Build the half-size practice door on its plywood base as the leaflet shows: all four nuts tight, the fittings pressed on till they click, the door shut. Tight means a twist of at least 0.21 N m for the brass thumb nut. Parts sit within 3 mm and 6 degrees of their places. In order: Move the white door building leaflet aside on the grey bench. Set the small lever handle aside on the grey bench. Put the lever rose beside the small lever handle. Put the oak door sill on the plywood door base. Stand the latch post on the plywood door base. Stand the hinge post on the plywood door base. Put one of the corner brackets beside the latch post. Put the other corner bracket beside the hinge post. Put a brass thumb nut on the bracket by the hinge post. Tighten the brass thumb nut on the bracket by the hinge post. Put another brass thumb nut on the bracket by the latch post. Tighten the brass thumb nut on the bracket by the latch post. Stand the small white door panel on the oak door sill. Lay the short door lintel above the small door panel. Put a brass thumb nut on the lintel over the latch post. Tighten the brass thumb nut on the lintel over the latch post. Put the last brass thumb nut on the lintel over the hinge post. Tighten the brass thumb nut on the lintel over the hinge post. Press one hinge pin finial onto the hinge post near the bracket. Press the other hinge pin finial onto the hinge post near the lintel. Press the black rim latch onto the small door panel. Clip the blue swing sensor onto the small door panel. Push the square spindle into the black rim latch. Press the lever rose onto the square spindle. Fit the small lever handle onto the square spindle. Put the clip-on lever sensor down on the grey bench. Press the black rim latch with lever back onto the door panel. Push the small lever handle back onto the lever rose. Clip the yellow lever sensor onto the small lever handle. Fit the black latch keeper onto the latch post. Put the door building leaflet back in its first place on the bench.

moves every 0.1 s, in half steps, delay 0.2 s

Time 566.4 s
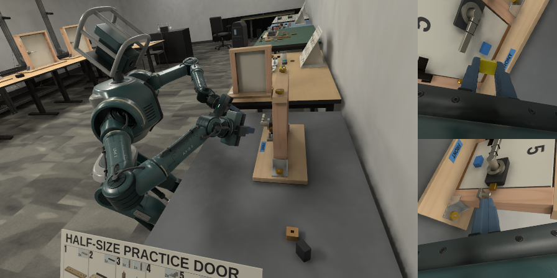C529 R525605453566546559534411531000e432596373 L522617506576538448452588494025e464574606

L519494437507498445500e532556430
L527496449505498458500
L533498466503498478500
L532500483
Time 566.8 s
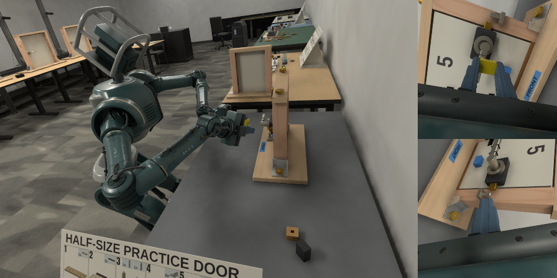C529 R525605453566546559534411531000e432596373 L525616491585505448493600499025e472589592

L519500494
L506500498
hold
hold
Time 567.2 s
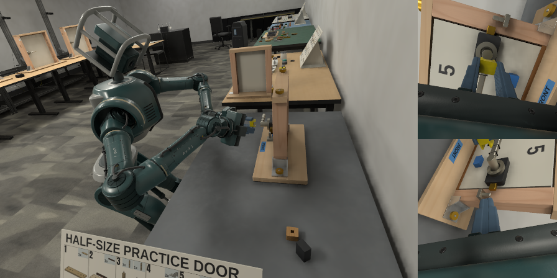C529 R525605453566546559534411531000e432596373 L530616487586500449500600500025e474592586

L512498511501500497500
L523498518
L526500515501500497500
L522500509
L512500504
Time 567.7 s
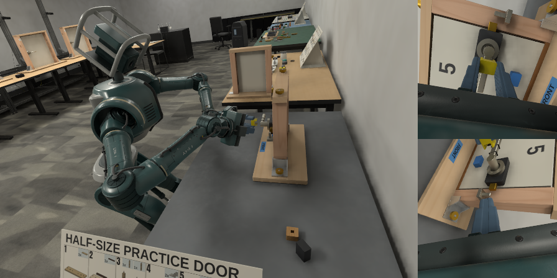C529 R525605453566546559534411531000e432596373 L533615489586500449501600501025e473592587

hold
hold
L503500497
L509500495
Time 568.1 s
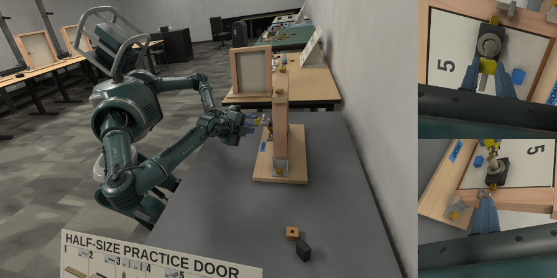C529 R525605453566546559534411531000e432596373 L536615491586499449501600501025e473592588

L511500494
L511500496e504494492
hold
hold
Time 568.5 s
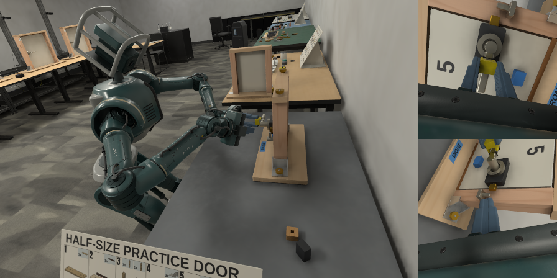C529 R525605453566546559534411531000e432596373 L537615490586499449501600501025e473592587

L509502497
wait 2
L508502497
L504500501
L505502503
L506502504
hold
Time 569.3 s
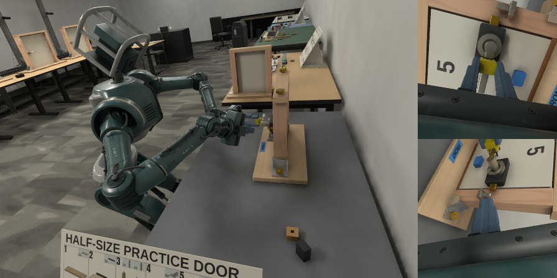C529 R525605453566546559534411531000e432596373 L537615490586499449501600501025e474591587

hold
L504502501
hold
L506502498
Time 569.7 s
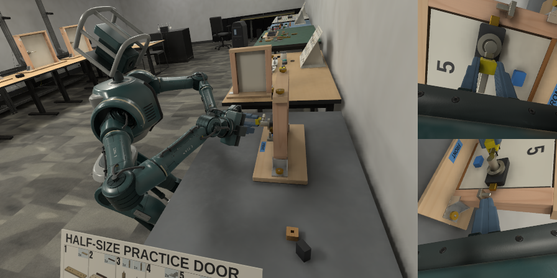C529 R525605453566546559534411531000e432596373 L537615490586499448501600501025e473592587

L505502496
L504502494
L502502493
hold
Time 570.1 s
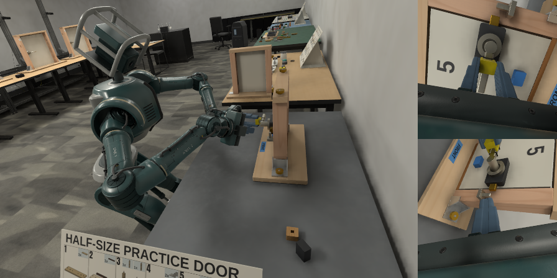C529 R525605453566546559534411531000e432596374 L537615490586499449501600501025e473592587

hold
hold
L496500499
L486500503
hold
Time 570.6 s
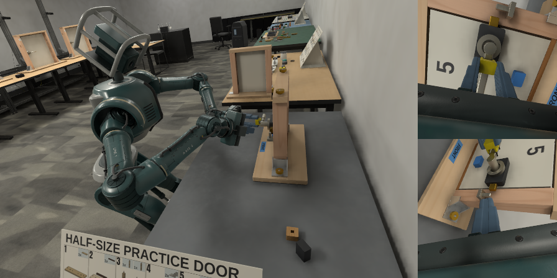C529 R525605453566546559534411531000e432596373 L537615490586499449501600501025e474592586

L494500502
hold
hold
L505500503
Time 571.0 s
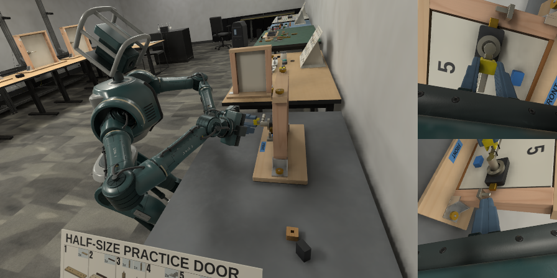C529 R525605453566546559534411531000e432596373 L535615490586499449501600501025e473592587

L512502504
L517502501
L516500497
L511498496
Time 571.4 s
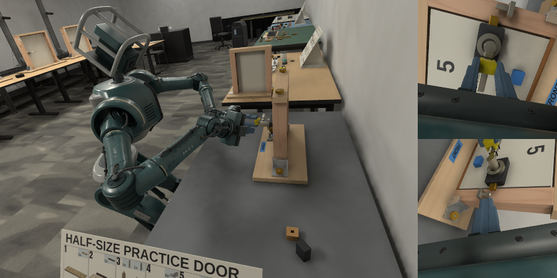C529 R525605453566546559534411531000e432596373 L536616490586499449501600501025e473592588

L509500497
hold
hold
L502500499
L496500501e501492502
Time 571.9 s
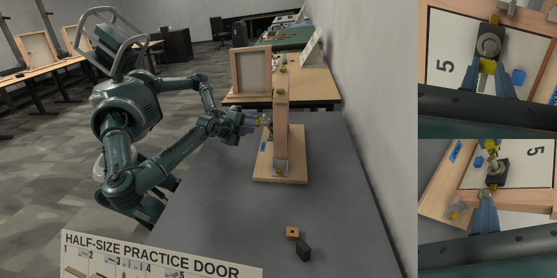C529 R525605453566546559534411531000e432596374 L537615490586499449502600501025e473593587

L491500503500500500500e499492504
L487500504
hold
hold
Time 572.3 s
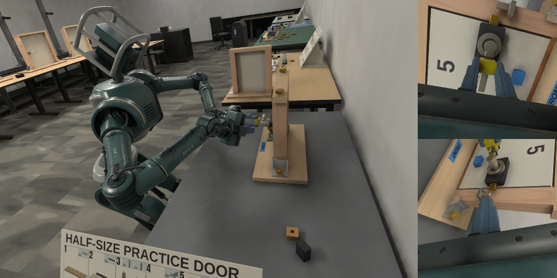C529 R525605453566546559534411531000e432596373 L536615491586499449502600501025e473592588

L500500500
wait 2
L505500496
L511502494
L513502494
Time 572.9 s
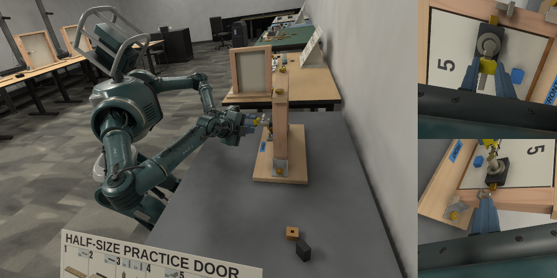C529 R525605453566546559534411531000e432596373 L535616491586499449501600501025e473592588

L513500496
hold
hold
hold
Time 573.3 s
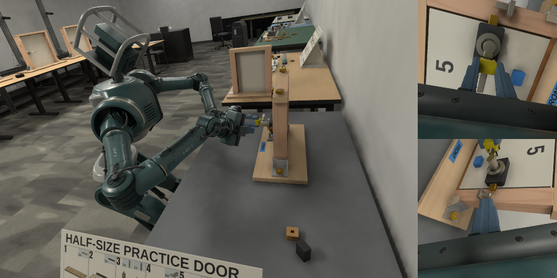C529 R525605453566546559534411531000e432596373 L537616490586499449501600501025e473592587

L506500500
L503498501
L503498503
L504498505
hold
L505498503
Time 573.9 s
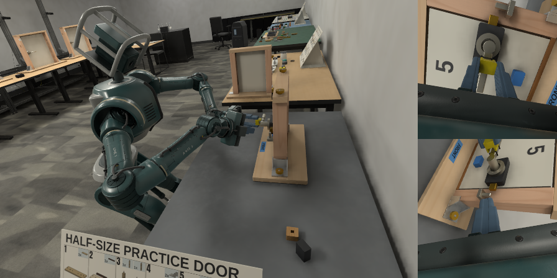C529 R525605453566546559534411531000e432596373 L537616490586499448501600501025e473592587

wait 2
L503498501
L504498499
L503498497
L503498495
L502498493
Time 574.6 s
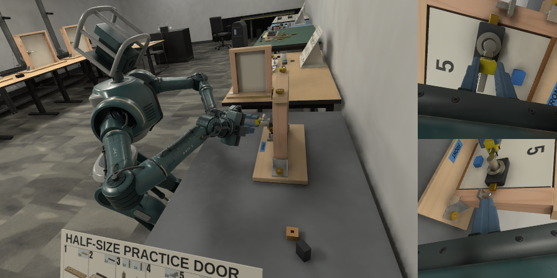C529 R525605453566546559534411531000e432596373 L537616490586499449501600501025e473592587

hold
L502498493
hold
hold
L491500499
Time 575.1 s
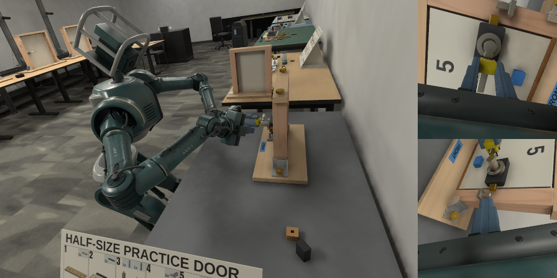C529 R525605453566546559534411531000e432596373 L537616490586499449501600501025e473592587

L484500503
hold
L495500504
L498500501
hold
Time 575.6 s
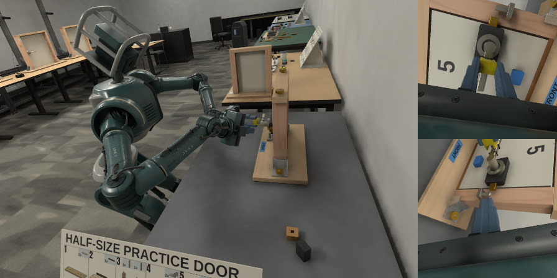C529 R525605453566546559534411531000e432596373 L535616490586499449501600501025e473592588

hold
L504498499
L508496497
L512496498
L512498498
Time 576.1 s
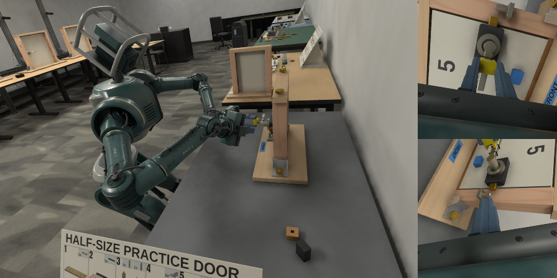C529 R525605453566546559534411531000e432596373 L535615490586499449501600501025e473592588

L511500496e504494492
L511500496
hold
hold
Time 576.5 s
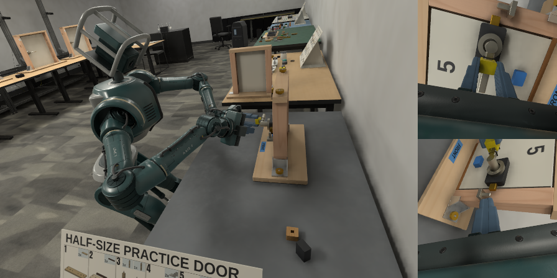C529 R525605453566546559534411531000e432596373 L537615490586499449501600501025e473592587

L504500499
L496500501
L491500503
L489500504
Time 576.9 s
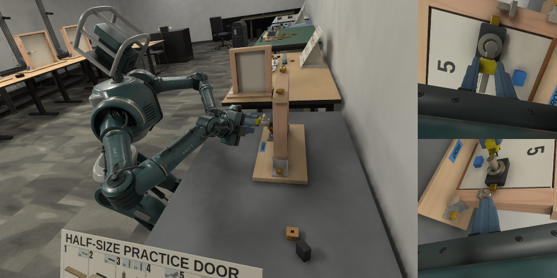C529 R525605453566546559534411531000e432596373 L537615490586499449501600501025e473591587

L491500503
hold
hold
hold
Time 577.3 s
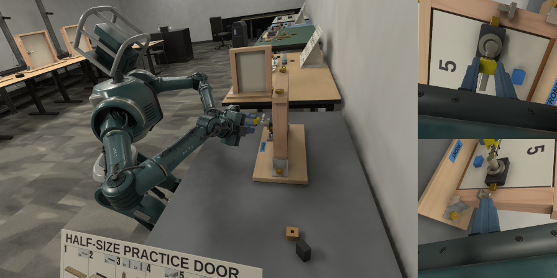C529 R525605453566546559534411531000e432596373 L535615491586499449501600501025e473592588

L505502496
L510506492
L515504493
L515500495
L512500498
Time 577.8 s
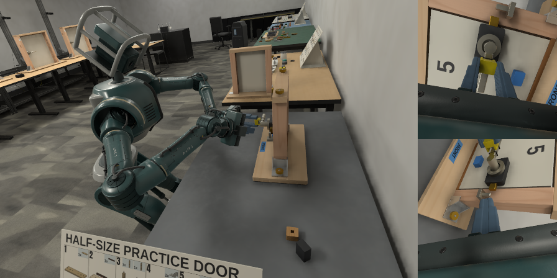C529 R525605453566546559534411531000e432596373 L536616490586499449501600501025e473592587

hold
L510500499
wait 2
L508500499
L504500501
L505500503
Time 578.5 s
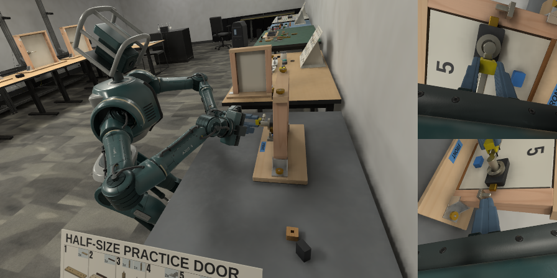C529 R525605453566546559534411531000e432596373 L537615490586499448502600501025e473592587

L506500504
L506500506
L509500508
hold
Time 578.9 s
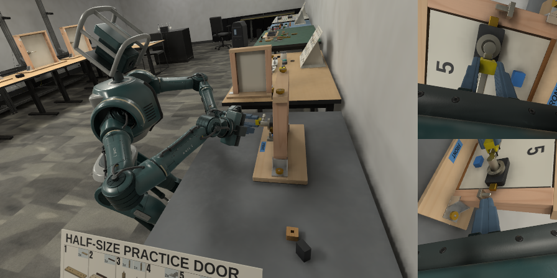C529 R525605453566546559534411531000e432596373 L537616490585499448501600501025e473592587

hold
L508500504
L507500502
L506500500
L506500498
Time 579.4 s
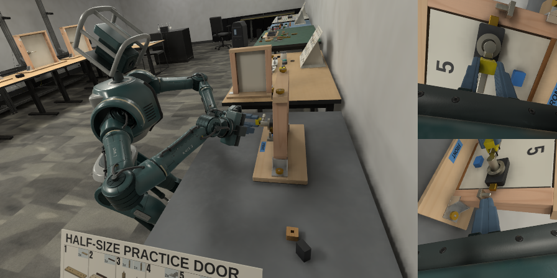C529 R525605453566546559534411531000e432596373 L537616490585499448501600501025e473593588

L505500496
L504500494
hold
hold
